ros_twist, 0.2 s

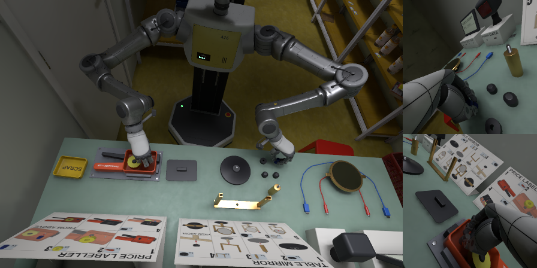R 679 -184 868, 7 4 -100, 88 48 8, 6, tips 16 38 134, 26 61 136, 7 58 135, -11 44 62. L 561 374 852, 3 8 -100, -25 -96 -8, 9, tips 16 -36 134, 26 -59 135, 7 -62 135, -11 -44 63. Base. Camera 1022 28 1731, -51 -1 -86, -16 98 8

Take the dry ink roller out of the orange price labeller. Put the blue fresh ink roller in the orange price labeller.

right_twist: {linear: {x: 0.000, y: -0.003, z: 0.106}, angular: {x: 0.00, y: 0.00, z: 0.00}}
right_gripper: {position: 0.000}
right_thumb: {thumb_x: 0.000, thumb_y: 0.000, thumb_z: 0.000}
right_index: {index_x: 0.000, index_y: 0.000, index_z: 0.000}
right_middle: {middle_x: 0.000, middle_y: 0.000, middle_z: 0.000}
right_ring: {ring_x: 0.000, ring_y: 0.000, ring_z: 0.000}
left_twist: {linear: {x: 0.000, y: -0.008, z: 0.147}, angular: {x: 0.00, y: 0.00, z: -0.05}}
left_gripper: {position: 0.000}
left_thumb: {thumb_x: 0.000, thumb_y: 0.000, thumb_z: 0.000}
left_index: {index_x: 0.000, index_y: 0.000, index_z: 0.000}
left_middle: {middle_x: 0.000, middle_y: 0.000, middle_z: 0.000}
left_ring: {ring_x: 0.000, ring_y: -0.004, ring_z: -0.005}
cmd_vel: {linear: {x: 0.000, y: 0.000}, angular: {z: 0.00}}
